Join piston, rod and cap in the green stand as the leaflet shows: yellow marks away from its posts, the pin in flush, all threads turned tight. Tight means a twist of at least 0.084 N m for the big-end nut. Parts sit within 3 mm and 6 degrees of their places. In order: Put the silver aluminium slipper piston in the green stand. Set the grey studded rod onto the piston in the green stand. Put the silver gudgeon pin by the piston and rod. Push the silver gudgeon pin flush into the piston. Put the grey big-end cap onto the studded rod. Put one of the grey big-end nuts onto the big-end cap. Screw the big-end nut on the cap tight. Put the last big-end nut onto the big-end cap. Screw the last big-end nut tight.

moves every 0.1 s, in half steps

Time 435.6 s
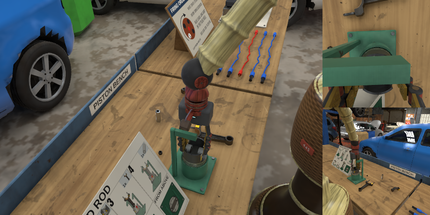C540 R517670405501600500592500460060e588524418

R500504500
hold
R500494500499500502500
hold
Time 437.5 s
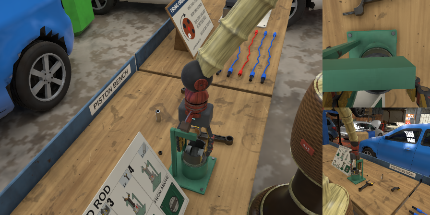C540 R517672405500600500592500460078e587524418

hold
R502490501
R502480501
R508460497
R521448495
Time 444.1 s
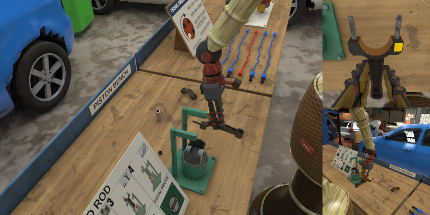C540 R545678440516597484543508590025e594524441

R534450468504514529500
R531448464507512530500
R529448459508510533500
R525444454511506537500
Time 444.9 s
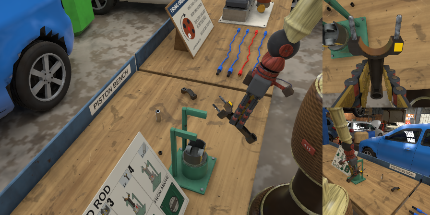C540 R555660424467594497546518587025e631504428

R499478479505498513500
R504474478509498518500
R503470470513496524500e490474471
R500462460516494530500e516492468
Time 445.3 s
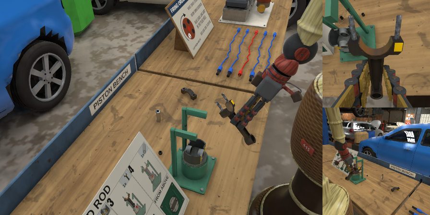C540 R555655418454589502541519589025e626496424

R496454449518492536500e521500461
R488454447522492537500e509508455
R475462447523492536500e489520446
R456466449528496538500
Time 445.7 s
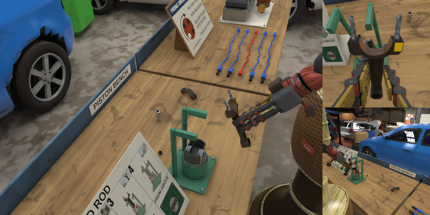C540 R552647407432572512531514594025e628497414

R442472451532502540500
R432486462532510538500
R428498478530514535500
R442504491521514526500
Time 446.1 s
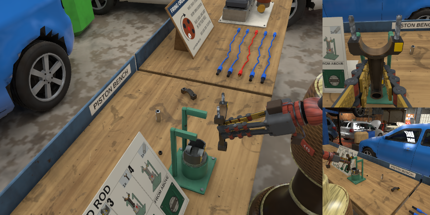C540 R538644398417546531535500594025e614510392

R463504502512510517500
R483498507
R496496507501500503500
hold
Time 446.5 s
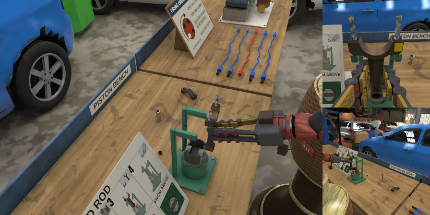C540 R532645398415538537540498592025e608516387

hold
R479500510
R459502520
R456502525
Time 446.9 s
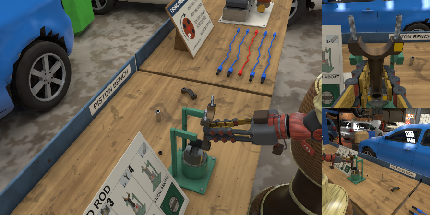C540 R529646399415537538540497592025e605518389

R465500521
R477502515
R486506511
R492504507
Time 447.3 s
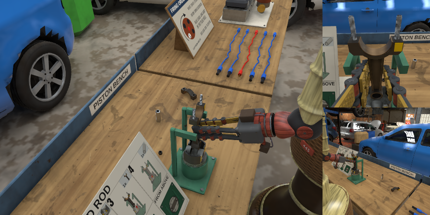C540 R522648403415538537540497592025e601520391

hold
hold
R504494502502500501500
hold
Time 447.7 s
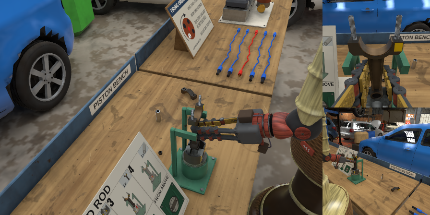C540 R521648403415538538540497592025e600520391

hold
R501496503499500502500
hold
hold
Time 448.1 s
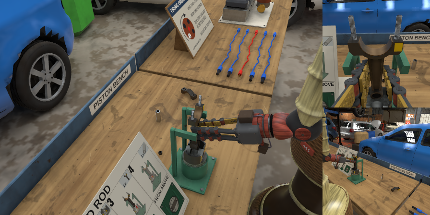C540 R521649403415537538540497592025e600520391

R501498503
R501500503
R502504501
R502506501
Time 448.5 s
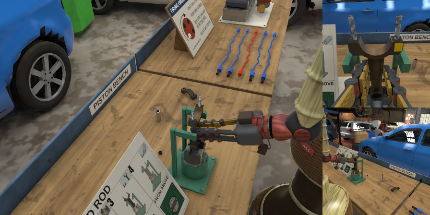C540 R521650403415537538540497592025e599521390

R501506503
R501506503
R503506504
R503506504
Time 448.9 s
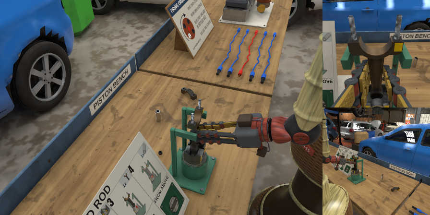C540 R521652403415537538540497592025e598523390

R501506503
R502504501
R501504503
R503506504
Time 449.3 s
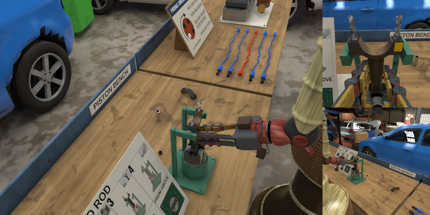C540 R521655403415537538540497592025e596525389

R503506504
R502506501
R502506501
R501506503
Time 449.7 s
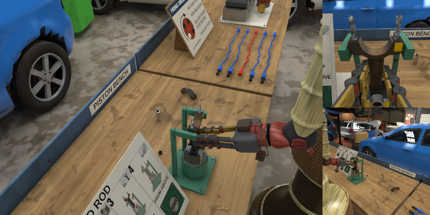C540 R521657403415537538540497592025e595527388

R501504503
R501502503
hold
R504498502
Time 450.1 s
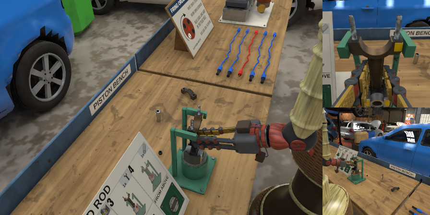C540 R521658403415537538540497592025e594529387

hold
hold
R501496503
R501496503500500500500
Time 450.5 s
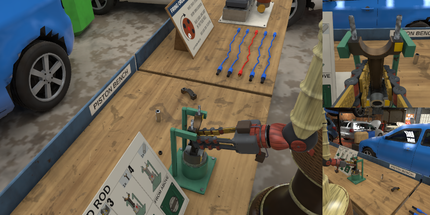C540 R521658403415537538540497592025e594529387

hold
hold
R501498503500500500519
hold
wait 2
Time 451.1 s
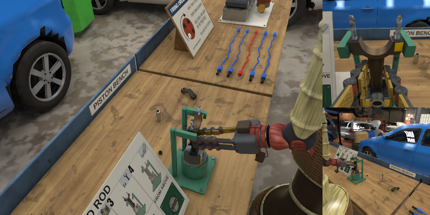C540 R521658403415537538540497592032e594529387

R503496504
R503496504
hold
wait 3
R500498504
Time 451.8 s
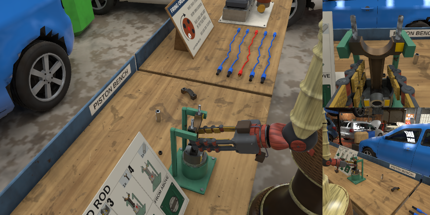C540 R521658403415537538540497592044e594529387

hold
R502498505
hold
hold
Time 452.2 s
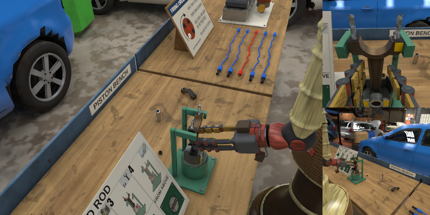C540 R521658404415537538540497592044e594529387

R507494499
R516490495
R537482487
R559474480500500500497
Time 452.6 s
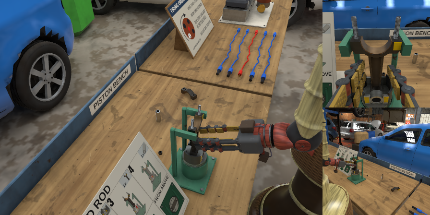C540 R523657402415537538540497592044e597527386

R581472480503492495500
R596478491504482488500
R594494531505480480500
R578512567503482475500
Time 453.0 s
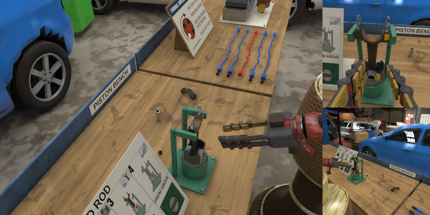C540 R544653401415543530529492595041e609519387

R540524595499494475500
R505530607496506480500
R479532606494514486500
R468534600494518490500
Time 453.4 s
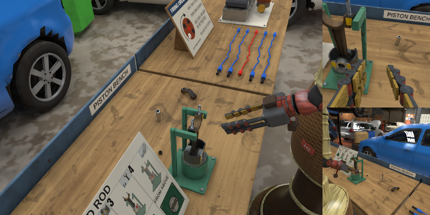C540 R546659422422556529529490595041e603516404

R458534600493518492500
R446534601491516496500
R435532600492514498500
R426534595493512501500
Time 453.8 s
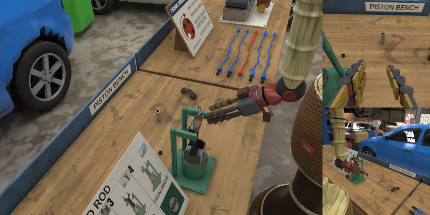C540 R536667440428560534538494592041e592521421

R417534586494508504500
R411532577496504505500
R404530564499500506500
R404526551498498508500
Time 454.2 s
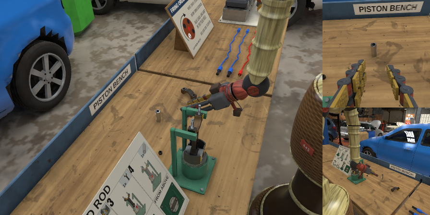C540 R515676460428560535542499591041e582531435

R421518533499496506500
R446508516500496504500
R474500503
R495496497501500503500
